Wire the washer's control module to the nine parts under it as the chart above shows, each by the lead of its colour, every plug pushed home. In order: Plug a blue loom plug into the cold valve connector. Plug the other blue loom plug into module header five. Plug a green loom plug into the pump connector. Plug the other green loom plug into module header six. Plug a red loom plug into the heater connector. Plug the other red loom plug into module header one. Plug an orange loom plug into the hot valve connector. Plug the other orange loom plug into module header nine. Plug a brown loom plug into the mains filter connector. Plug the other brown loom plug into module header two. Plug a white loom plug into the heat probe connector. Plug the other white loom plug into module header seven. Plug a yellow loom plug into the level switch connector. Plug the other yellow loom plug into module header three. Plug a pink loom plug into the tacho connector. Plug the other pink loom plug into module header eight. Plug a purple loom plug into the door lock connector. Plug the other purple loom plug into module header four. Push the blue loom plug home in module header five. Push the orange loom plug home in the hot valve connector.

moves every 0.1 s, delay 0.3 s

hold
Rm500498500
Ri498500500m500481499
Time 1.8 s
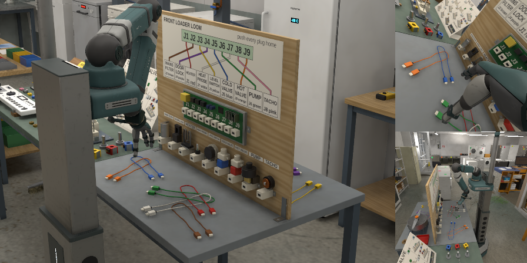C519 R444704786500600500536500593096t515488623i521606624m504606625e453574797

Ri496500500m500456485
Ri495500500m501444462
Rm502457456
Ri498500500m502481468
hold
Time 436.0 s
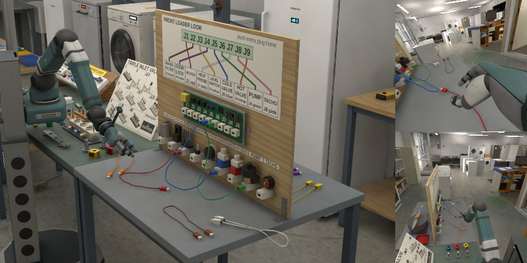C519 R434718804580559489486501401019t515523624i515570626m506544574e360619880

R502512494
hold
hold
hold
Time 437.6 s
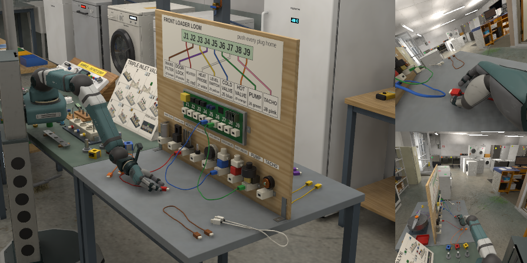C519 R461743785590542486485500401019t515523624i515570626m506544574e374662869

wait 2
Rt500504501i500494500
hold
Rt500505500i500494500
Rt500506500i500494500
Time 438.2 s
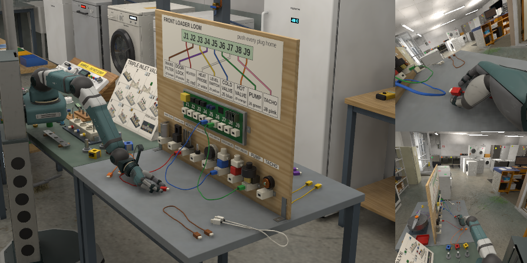C519 R461744785590542486485500401019t515523624i515570626m506544574e374665869

Rt500506500i500494500
Rt500505500i501494500
Rt500501499i500497499
Rt500505498i501494498
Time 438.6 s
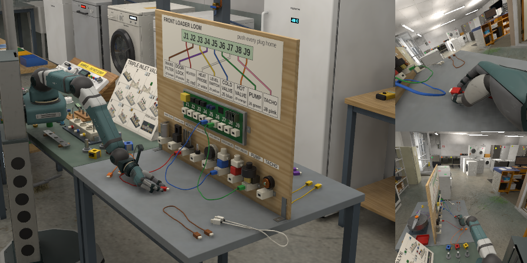C519 R461744785590542486485500401009t515529625i515562626m506544574e374665869

Rt500509497i501491497m500500497
Rt501512497i502489497
Rm500500497
Rm500500497
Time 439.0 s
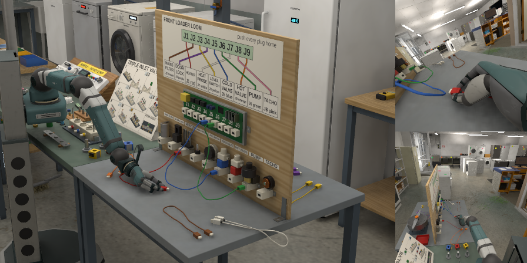C519 R461744785590542486485500401007t515530625i516560626m506544574e374665869

Ri501489496m500500497
Rm500500497
hold
R499500500t502513496i502488495m500500497
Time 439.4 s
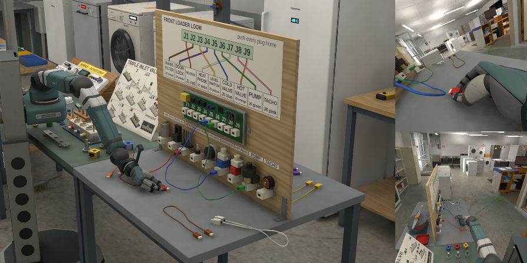C519 R461744785590542486485500401005t515531624i516560626m507544570e374665869

R495496499500501500500t502518494i503483493m500500497
R489490497m500500497
R480481496500503500500t502518494i503482494m500500497
R471472496500504499500m500501498
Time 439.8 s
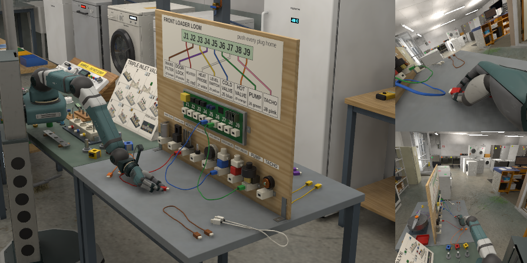C519 R461744785590542486485500401005t515531624i516559625m507544567e374665869

R465464497500505498500
R462457498500505497500
R461453501500506496500
R461452502500506495500
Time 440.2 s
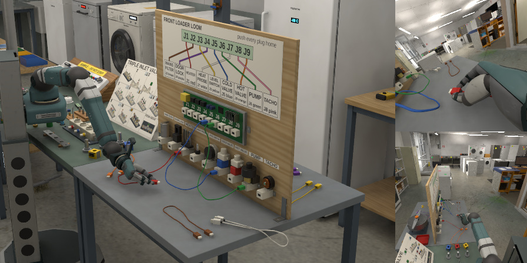C519 R451734783589541482480500402005t515532624i516559626m507545563e371654868

R462452503500506494500
R462452504500506494500
R462452505499505495500
R463451506499505495500
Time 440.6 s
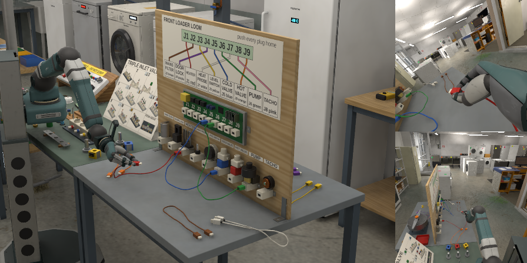C519 R434714783590535474472501404005t515532624i516559626m507545563e362633870

R463451506500505495500
R463451507499506495500
R464452508499505494500
R467453509499505494500
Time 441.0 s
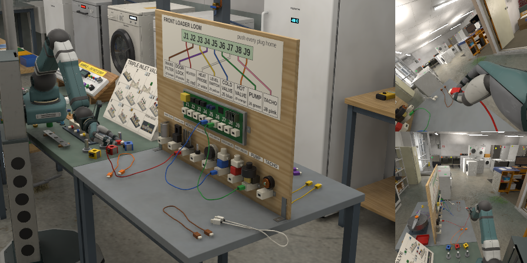C519 R419696785590529467465502406005t515532624i516559626m507545563e351615878

R473462507499504496500
R480472505499503497500
R490486502
R497496501
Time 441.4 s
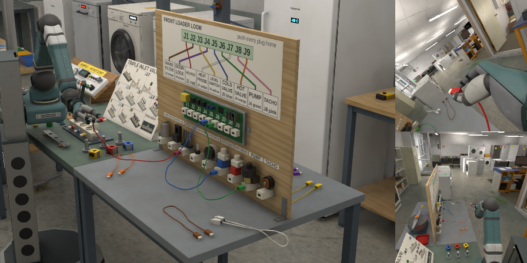C519 R402672789589520459457504410005t515532624i516559626m507545563e340601890

hold
hold
hold
hold
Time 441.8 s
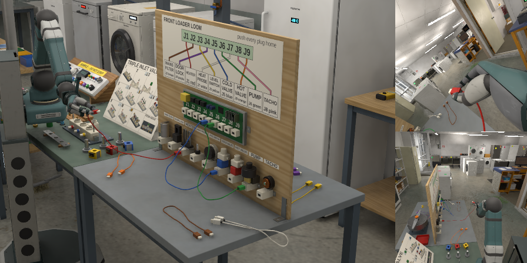C519 R398667790588518457456505411005t515532624i516559626m507545563e336597895

hold
hold
hold
hold
